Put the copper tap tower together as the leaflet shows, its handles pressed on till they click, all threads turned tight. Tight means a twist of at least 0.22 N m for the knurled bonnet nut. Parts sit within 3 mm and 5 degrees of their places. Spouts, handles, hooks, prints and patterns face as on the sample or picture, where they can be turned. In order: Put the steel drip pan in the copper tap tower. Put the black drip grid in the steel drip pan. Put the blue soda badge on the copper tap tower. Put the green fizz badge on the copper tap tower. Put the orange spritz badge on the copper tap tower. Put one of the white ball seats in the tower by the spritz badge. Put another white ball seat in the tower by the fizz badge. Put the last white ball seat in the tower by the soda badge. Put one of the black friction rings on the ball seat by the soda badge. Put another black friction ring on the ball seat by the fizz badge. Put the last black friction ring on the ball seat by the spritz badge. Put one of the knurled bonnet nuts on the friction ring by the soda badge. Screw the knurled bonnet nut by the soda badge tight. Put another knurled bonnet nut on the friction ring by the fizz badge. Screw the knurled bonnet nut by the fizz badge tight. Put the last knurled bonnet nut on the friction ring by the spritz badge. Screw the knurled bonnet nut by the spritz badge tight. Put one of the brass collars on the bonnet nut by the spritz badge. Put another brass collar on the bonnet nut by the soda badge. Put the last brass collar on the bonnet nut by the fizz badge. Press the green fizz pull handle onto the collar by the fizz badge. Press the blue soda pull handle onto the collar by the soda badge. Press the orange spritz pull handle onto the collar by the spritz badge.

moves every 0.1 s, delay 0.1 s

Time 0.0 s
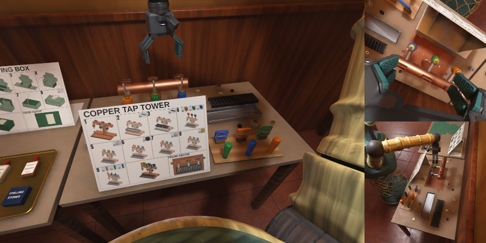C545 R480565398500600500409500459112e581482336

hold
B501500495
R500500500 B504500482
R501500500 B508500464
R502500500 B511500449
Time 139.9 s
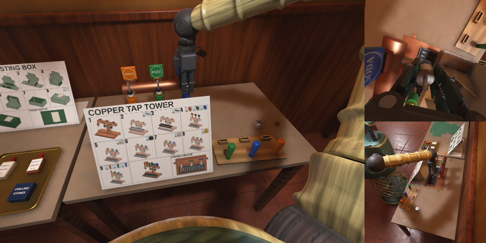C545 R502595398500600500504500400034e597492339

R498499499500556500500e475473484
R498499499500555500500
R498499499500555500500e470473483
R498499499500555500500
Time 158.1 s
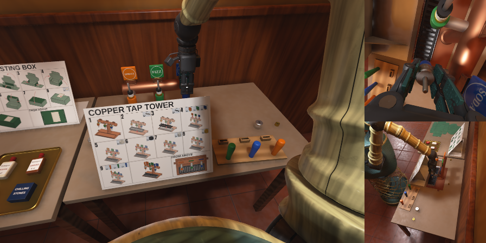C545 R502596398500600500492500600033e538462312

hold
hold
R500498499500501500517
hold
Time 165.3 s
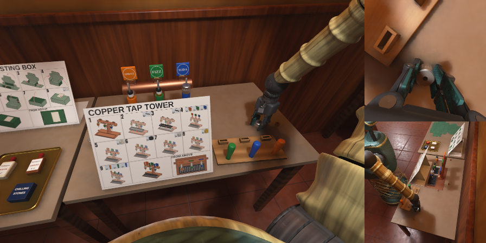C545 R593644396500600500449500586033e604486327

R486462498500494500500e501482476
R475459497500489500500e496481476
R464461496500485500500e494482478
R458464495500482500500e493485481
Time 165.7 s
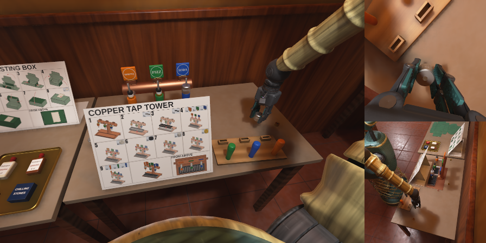C545 R585628395500600501439500579033e602478317

R457466495499481500500e495488484
R456469494499481500500e497491487
R456471495500481500500e497492489
R456471495500481500500e497494491
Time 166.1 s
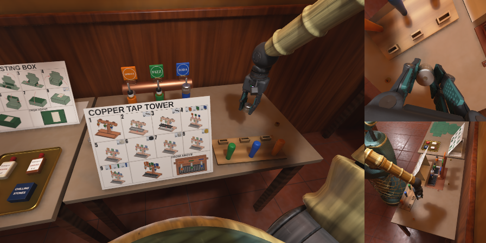C545 R566614392501600500419501559033e599473311

R455472495500481501500
R455472495499481501500
R456472495499481500500e497497498
R456473496500481500500e497499500
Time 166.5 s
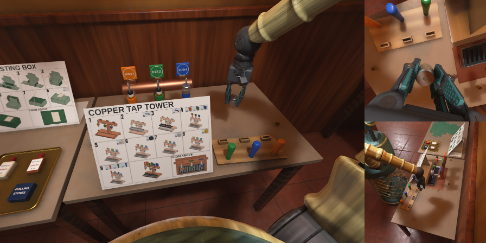C545 R547602390501600500406501533033e597470309

R455473496500481501500e495499502
R455473496499481501500e493499504
R455474497500481500500e492500506
R455475498500481501500
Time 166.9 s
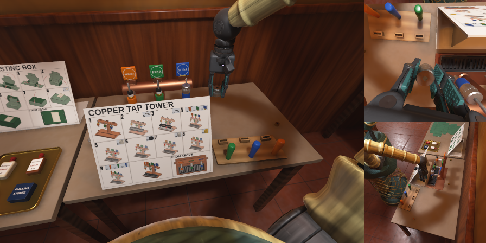C545 R528590388502600500400502505033e593469310

R454476498499481501500
R453477500499481501500
R452479502500481500500e482502516
R452482505500481500500
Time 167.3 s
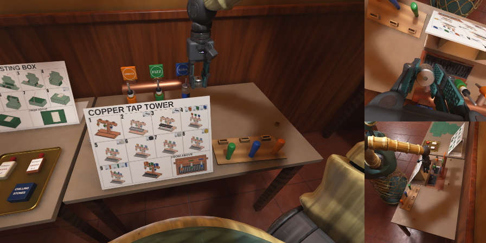C545 R507580387501600500403501476033e586469315

R452485507500482501500
R451488508500482501500
R452490509500481501500e475508524
R457495509500484501500e478510524
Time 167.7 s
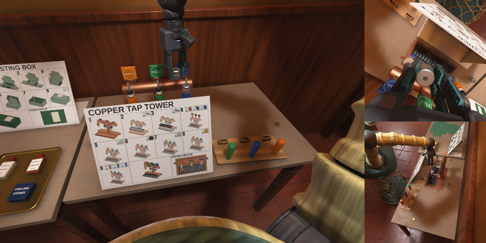C545 R486573390501600500414501449033e574471324

R466501508500487501500e480509520
R479507505500492501500e486506513
R490510502500496501500
hold
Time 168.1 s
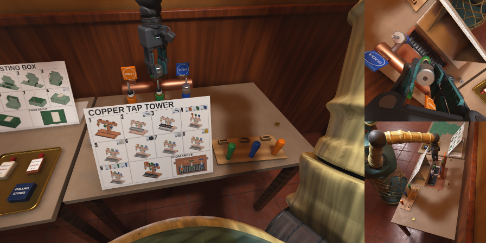C545 R473575393501600500424500435033e568474331

R500502500
hold
hold
R500504500
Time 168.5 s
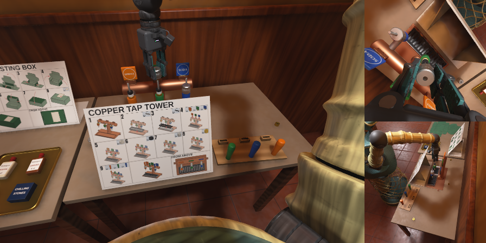C545 R473576393500600500424500435033e567474331

R501509500
R500512500
R500513499
R500518499
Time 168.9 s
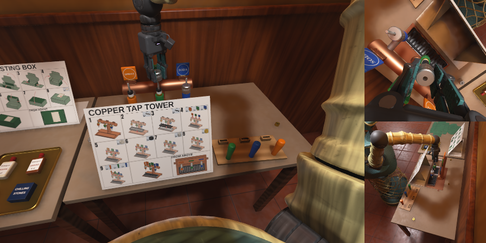C545 R473580393500600500424500435033e566475332

R500523500
R500526500e497508510
R499525500
R500519500
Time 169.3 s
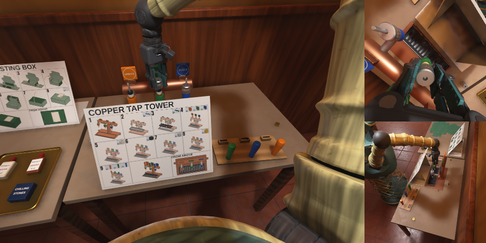C545 R473590393500600500424500435033e564478336

R500513499
R500506499
hold
hold
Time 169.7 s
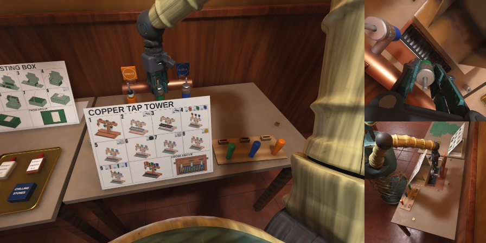C545 R473595393500600500424500435033e563479337

R499500500500521500500
R499500500500542501500e476483482
R499500500500550500500
R499500500500551500500e467481477
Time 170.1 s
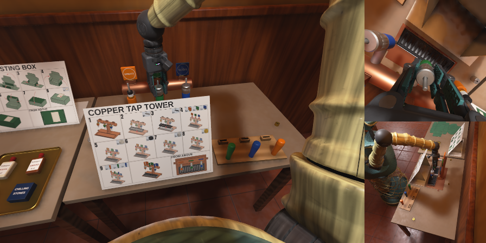C544 R473595393500600500405500470033e554473331

R500500500500551500500
R500500500500551500500e464485476
R500499500501550500500
R500499500501550500500e461489476
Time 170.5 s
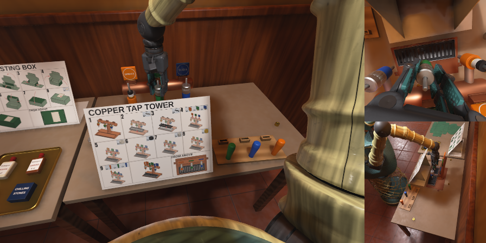C545 R473595393500600499411500545033e539466320

R500499500500551500500
R500499500500550500500
R500499500501550499500e458496476
R500499500501550499500
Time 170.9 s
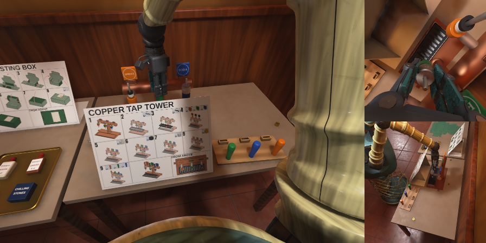C545 R473596393499600499466500594033e522464311

R500499500500550499500
R500499500500551499500
R500498500500551499500e456506478
R500498500500548499500
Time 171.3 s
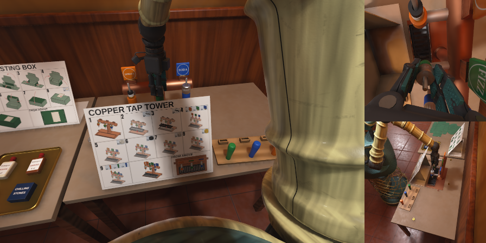C545 R473596393499600500541500591033e503465301

R500498500500538499500e472507487
R500498500500527499517e492502496
R500498500500514500500
hold
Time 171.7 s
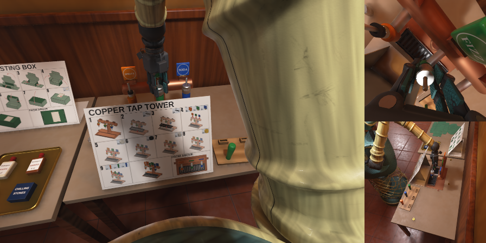C545 R473596393500600500581500559038e497466298

R500500499
R500501499500496499500
R501501499500478499500
R500500500500457500500e537492518
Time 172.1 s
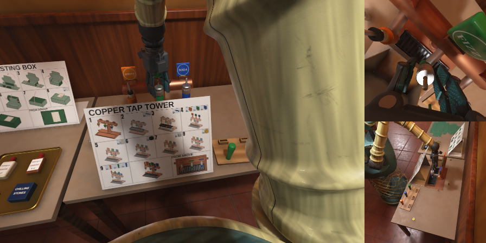C545 R473596393500600500578500563050e500466299

R500500500499448500500
R501500500500447500500e547495523
R499500500500447500500
R499499500500447500500
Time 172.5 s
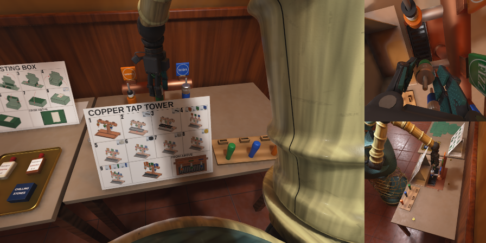C545 R473596393500600500512500599050e519463309

R500500500500447500500e544504525
R500501499499447500500
R500501500499448500500
R499500500500448500500e542512526
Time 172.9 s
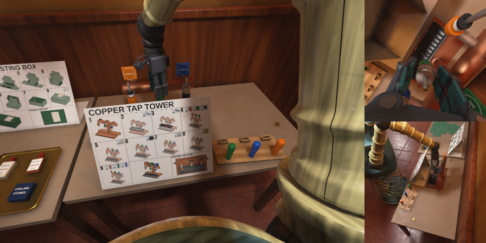C545 R473596393500600500436500577050e537466320

R499500499500447500500
R500500500500447500500
R500500500500447500500e538519526
R499500500500447500500
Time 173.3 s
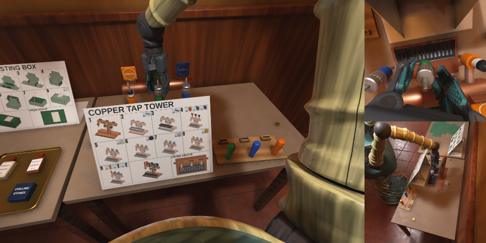C545 R473596393500600500400500508050e554473331

R500501500499448500500
R500500499499448500500e531524524
R499500499500447500500
R500500500500447500500e527526522
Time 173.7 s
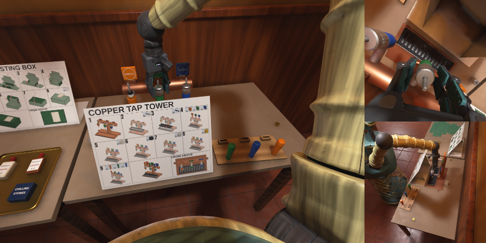C545 R473595393500600500425500434050e568483341

R499500500500447500500
R499501500500447500500
R500500499500447500500e519526518
R500500499500447500500
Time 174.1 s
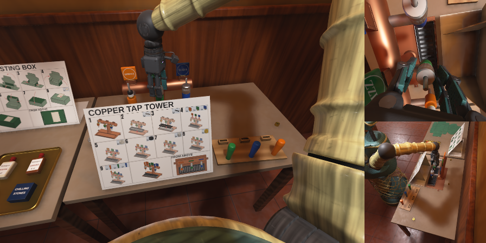C545 R473596393500600500496500400050e577494349

R500500500499448500500e515525516
R499500500500448500500
R499500500500447500500e512523513
R500500499500447500500
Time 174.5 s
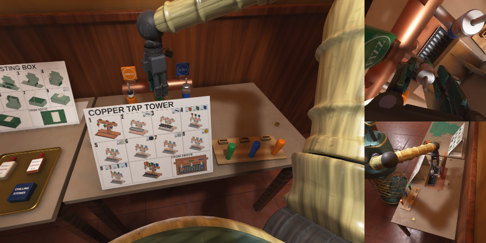C545 R473596393500600500568500427050e583504355

R500500500500447500500e509521511
R499500500500447500500
R499500499500447500500e507520510
R499500499500447500500
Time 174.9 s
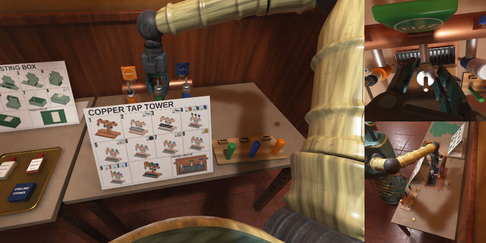C545 R473595393500600500600500498050e587512360

R500500500500447500500e505518509
R500500500500449499500
R499500500500459500500
R499500499500472500500e503510504
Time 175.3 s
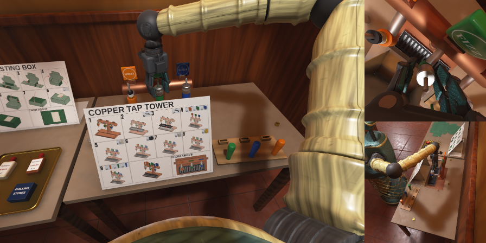C545 R473596393500600500573500568050e589519363

R500500499500486500500
R500501500500495500500
hold
R499499499500500500460
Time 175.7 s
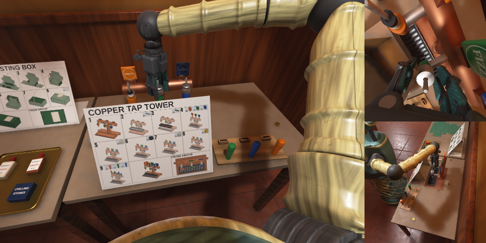C545 R473596393500600500558500581050e589520364

R500499499500501500460
R500499500500501500460
R499500500500500500466
hold
